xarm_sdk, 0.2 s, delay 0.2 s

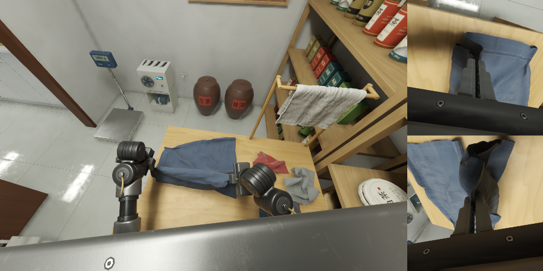R 329 -154 987, 36 11 -93, -93 5 -36, 4. L 440 214 929, 13 -3 -99, 95 -27 14, 3. Base. Head -6 54. Camera 123 -7 1600, 58 -6 -81, -10 -100 0
right.set_servo_cartesian([328.8, -153.9, 986.8, -159.0, 7.1, -90.5])
right.set_gripper_position(34)
left.set_servo_cartesian([439.8, 214.0, 928.7, 172.0, -0.2, 74.0])
left.set_gripper_position(22)
base.move(0.0, 0.0, 0.0)
head.move(-5.6, 54.4)

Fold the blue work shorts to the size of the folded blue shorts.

right.set_servo_cartesian([376.9, -167.3, 999.2, -156.7, 8.4, -93.9])
right.set_gripper_position(0)
left.set_servo_cartesian([472.4, 206.9, 931.9, 171.9, -0.3, 74.0])
left.set_gripper_position(0)
